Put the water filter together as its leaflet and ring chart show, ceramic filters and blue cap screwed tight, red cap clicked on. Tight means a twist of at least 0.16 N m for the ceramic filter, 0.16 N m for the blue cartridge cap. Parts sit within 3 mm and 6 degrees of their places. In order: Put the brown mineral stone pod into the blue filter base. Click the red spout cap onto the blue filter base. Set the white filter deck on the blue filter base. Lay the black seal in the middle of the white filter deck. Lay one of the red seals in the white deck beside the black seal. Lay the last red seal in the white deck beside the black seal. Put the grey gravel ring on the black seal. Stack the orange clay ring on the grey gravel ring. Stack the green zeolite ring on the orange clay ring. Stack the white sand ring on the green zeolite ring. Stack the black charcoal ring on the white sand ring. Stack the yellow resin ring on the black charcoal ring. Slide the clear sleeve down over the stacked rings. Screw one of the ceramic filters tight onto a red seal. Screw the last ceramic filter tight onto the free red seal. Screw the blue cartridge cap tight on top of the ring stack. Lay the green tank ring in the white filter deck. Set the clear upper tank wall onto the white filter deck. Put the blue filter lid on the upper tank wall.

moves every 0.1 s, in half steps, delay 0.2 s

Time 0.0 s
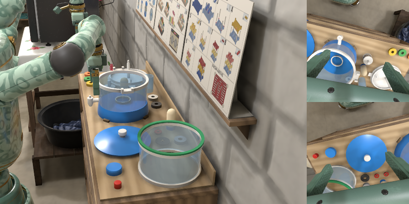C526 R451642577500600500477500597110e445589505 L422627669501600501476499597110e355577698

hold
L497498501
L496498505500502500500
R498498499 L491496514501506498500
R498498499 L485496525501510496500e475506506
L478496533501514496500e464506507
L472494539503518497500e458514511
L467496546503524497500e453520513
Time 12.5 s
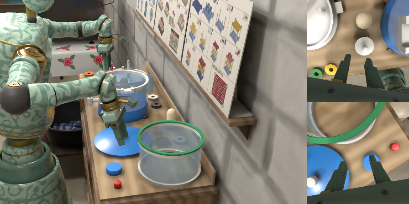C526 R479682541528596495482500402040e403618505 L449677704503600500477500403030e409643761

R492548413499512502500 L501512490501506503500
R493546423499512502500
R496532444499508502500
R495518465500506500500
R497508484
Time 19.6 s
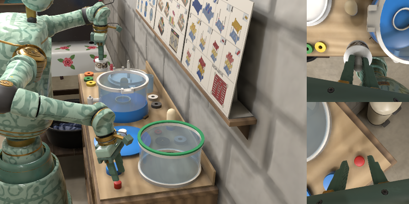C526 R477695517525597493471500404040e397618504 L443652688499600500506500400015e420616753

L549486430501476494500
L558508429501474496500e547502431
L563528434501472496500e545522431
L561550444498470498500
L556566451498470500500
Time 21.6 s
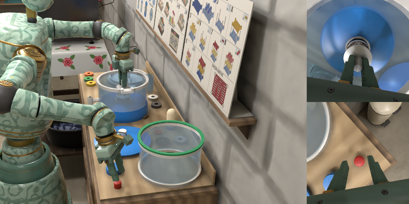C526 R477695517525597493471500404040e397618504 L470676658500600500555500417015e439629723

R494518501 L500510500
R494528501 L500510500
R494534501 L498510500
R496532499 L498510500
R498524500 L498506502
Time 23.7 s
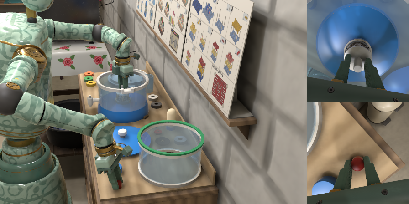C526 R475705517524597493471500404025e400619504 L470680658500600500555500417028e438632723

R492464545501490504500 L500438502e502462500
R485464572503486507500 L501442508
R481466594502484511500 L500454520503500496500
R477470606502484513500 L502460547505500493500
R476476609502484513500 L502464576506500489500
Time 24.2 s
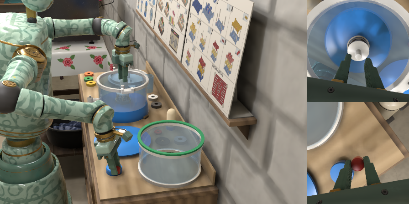C526 R473696532520598496481500402024e400618504 L470666660502600501555500417028e438623724

R476478609502484511500 L503472594508500487500
R474480611502486513500 L503478604508500487500
R472482609502486513500 L502490610508500487500
R472482609502486513500 L502498610510500490500
R472482609500486510500 L501508608510500490500e449526568
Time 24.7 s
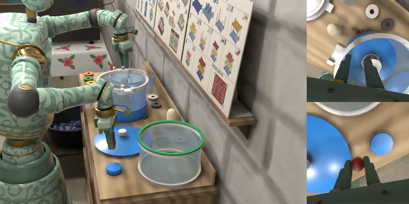C526 R466690561511599499495499400024e414624507 L471660685513599507555499417028e429619743

R470484606500486510500e593532545 L501516608508500489500
R468484606501486508500e595524556 L500522610508500489500
R466482606501486506500e596520566 L499522608508500489500
R465482603501486506500e594514576 L499522606508500489500
R463482603499486504500 L499522606508500489500
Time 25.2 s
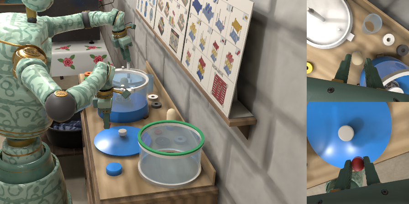C526 R458686590503600500508500400024e439632520 L472664715523596514555499417028e414628760

R461482603500486500500 L499524606508500489500
R459484602502486498500 L499522604508500489500
R453484599503486496500 L499520597506500489500
R450484597503484492500 L500518587506500491500
R448484596504482487500 L500512565505500493500
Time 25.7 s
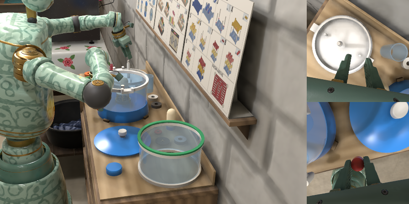C526 R448681618503600500521499402024e462631548 L471670743532593521555500416028e395636770

R444488594505482483500 L499506540503500494500
R445492588508482481500 L499502518
R449496580510484479500e508488625
R463500558509488485500
R477500536506492491500
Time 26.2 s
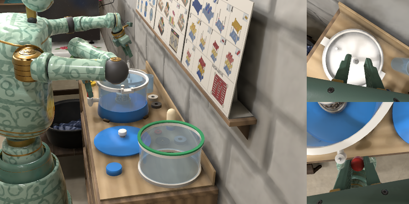C526 R434678642519598506536499407024e470625584 L471672753535591523555500416028e389637773

R489500516505496495500
hold
hold
hold
hold
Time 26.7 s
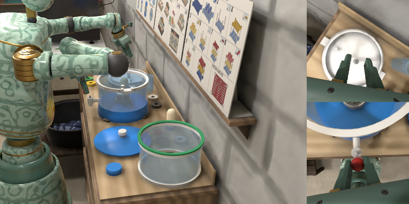C526 R430679647524597510540500408024e470624591 L471672753535591523555500416028e389637773

R509500506
R518504511
R518508511
R513510506
R506510503
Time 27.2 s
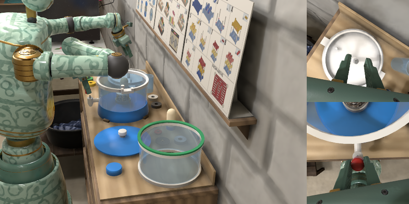C526 R433680649523597510540500408024e470626590 L471672753535591523555500416028e389637773

R500512500
R498514500
R498514500
R500512500
R500512500
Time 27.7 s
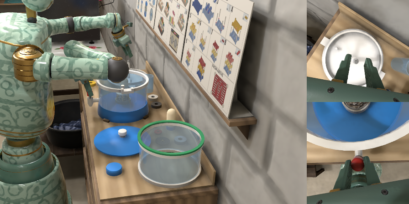C526 R434683649524597510540500408024e470630590 L471672753535591523555500416028e389637773

R500510500
R500508500
R500508500
R500510500
R500514500
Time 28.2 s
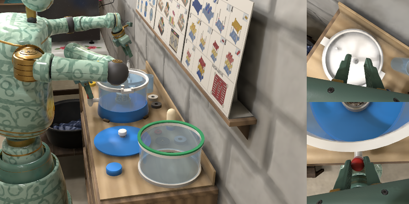C526 R434685649524597510540500408024e469632590 L471672753535591523555500416028e389637772

R500514500
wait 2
R500510500
R500506500
R500500500
R500496500
hold
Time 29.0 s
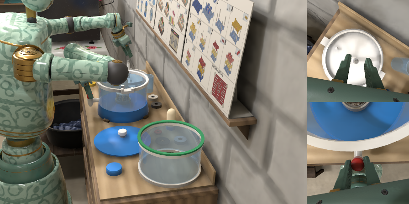C526 R434686649524597511540500408024e470632590 L471672753535591523555500416028e389637773

hold
R500498500
R500500500498500500514
R500502500498500500511
hold
hold
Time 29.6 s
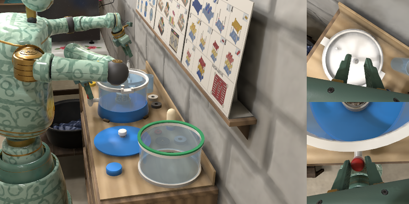C526 R434686649524597510540500408036e469632590 L471672753535591523555500416028e389637773

hold
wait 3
Re500508498
hold
R498500498
hold
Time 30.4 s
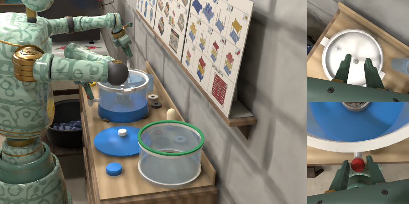C526 R434686649524597510540500408035e469633590 L471672753535591523555500416028e389637773

hold
L498510500
L498522500
L500536500502498498500
L500546500
L498550500
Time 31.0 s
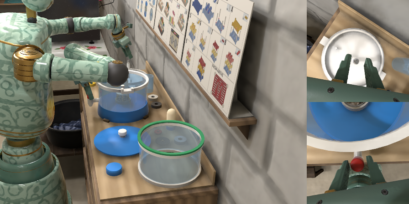C526 R434686649524597510540500408035e469633590 L471675753535591523555500416028e388639772

L498550500
L498542500
L500532500
L500522500
L498514500
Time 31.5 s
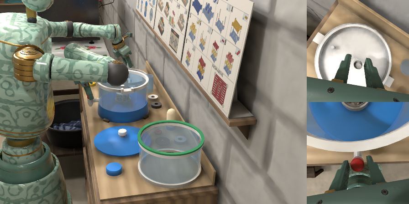C526 R434686649524597510540500408035e469633590 L471689753535590524555500417028e387644772

hold
L498500500
hold
L500498498500500500472
hold
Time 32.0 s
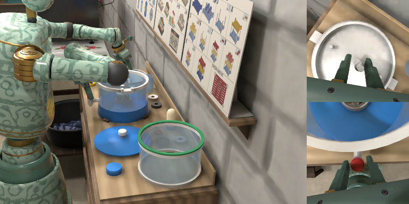C526 R434686649524597510540500408035e469633590 L471691753536590524555500417028e387645772

L500500500
hold
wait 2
R498486500 L498488500
R498468500 L498476500
R499446496500504502500 L496460497
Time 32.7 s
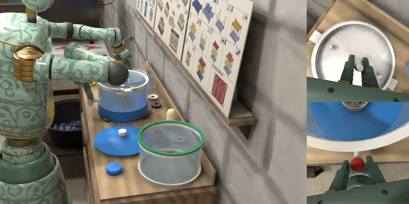C526 R434686649524597510540500408035e470632590 L471691753535590524555501417015e387644772

R498432487499508504500 L493448493
R505424474499516504500 L491434484498498502500
R515426460497526506500e496428455 L488424475
R536436448497530504500 L490414464500498502500
R559448442500530498508 L493406452500498502500
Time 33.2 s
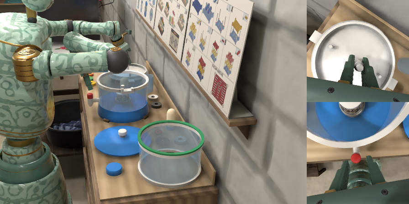C526 R436667644522597506528500404035e470614584 L469676750534591523556500417015e389639772

R577462437501528492500 L498406443
R589472433500526488506 L504410436500498500500
R594484432499526486500 L507420428
R596492432499524486507e479522417 L508428420500500498500
R596500432499524486500 L504438409500502498500
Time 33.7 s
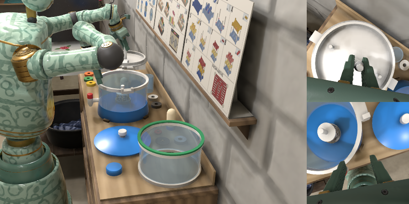C526 R456658627529596501503500400049e465608559 L469653735533592524558500418015e401625768

R594508430499522486506 L502450403
R594520432498522487500 L500464398500502498500
R589534435498524487507 L499476394
R586550440498522487500 L499488394502504500500
R581564446496520489503 L499496392
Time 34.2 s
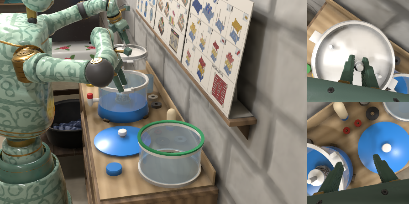C526 R479661611538592494484500401070e459618541 L470642712534591524557500418015e417610756

R574574449496520491500 L499502392500502498500
R572578452498520491500 L499504394e549480423
R569580454498518491500 L499504394e548490417
R565578455498514491500 L501504394500502500500e542490412
R561576456497514493500 L502504401e532484414
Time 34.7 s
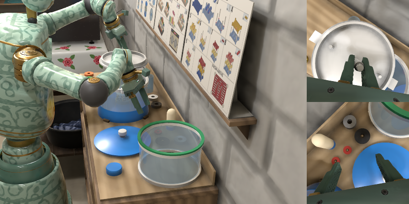C526 R502681596543589483464499407072e456632537 L471642680535591524556500417015e431602735

R557568457497512493500 L500502411e525488421
R542550469499508496500 L500500435e517496440
R526532480499506496500 L499502459e511502463
R512514490 L501498484e502498488
L499498496
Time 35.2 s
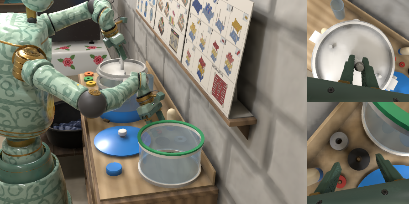C526 R515696587544587478455499411072e455640537 L472644659535591524555501417015e437600717

hold
hold
L500506502500502498500
L498514502
L498516502
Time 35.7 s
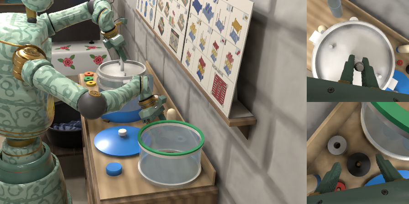C526 R515697587545587477455500411072e454640537 L472644659535590524555500417015e437601716

L498514500
L498512500
R500502500 L498510500
R500510502 L498510500
R502520502502500500500 L498510500
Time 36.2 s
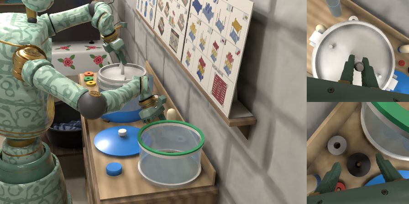C526 R515697587545586477455500411072e454640537 L472649659536590524554500416015e438604717

R502528502 L498508500
R500528502 L498506500
R498522502 L498506500
R498514500 L498504500
hold
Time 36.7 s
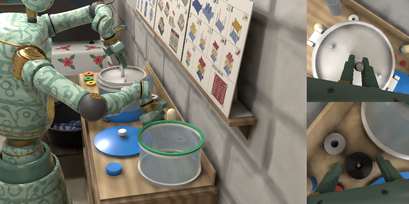C526 R516703587544587478455500411072e454643538 L472652659536590523554500416015e438606717

R500500500 L498498500
hold
R498498500500500500478 L498500500500500498514
R498498500 L498500500500500498513
hold
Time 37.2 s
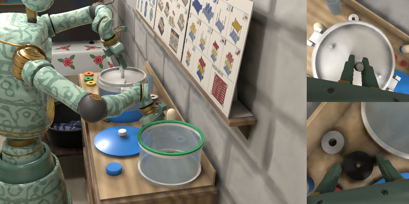C526 R516705587544587478455500411056e454644539 L472652659536590523554500416015e438606717

hold
hold
hold
hold
hold
hold
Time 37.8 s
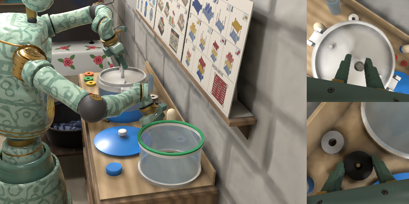C526 R515705587544587478455500411056e454644539 L472652659537590523554500416028e438606717

hold
R500488500 L500484502
R498474502 L500468502
R489450506500498500500 L498448500
R479432514500494500500 L496434499
R466418528500492500500 L496438501e488462500
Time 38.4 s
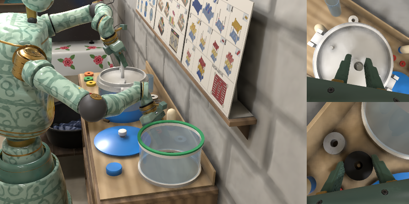C526 R515701588545587478455500411056e454641538 L472648659537590524555500416028e437601717

R454416542500492502500e506478501 L494454509500496502500e489474504
R446416551500490502500e518462515 L489472528497488504500
R443422555500490502500 L479486547497480506500
R441424558500490502500 L469504568495472507500
R438426562500490502500 L461518580493468507504
